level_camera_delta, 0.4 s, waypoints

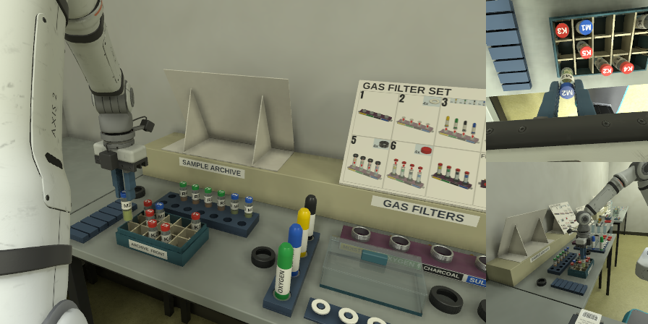R -265 351 661, 0 100 0, 91 0 -41, 21. Camera 486, 1 37 93, 100 -3 0

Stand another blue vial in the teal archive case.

R500558501500500500479
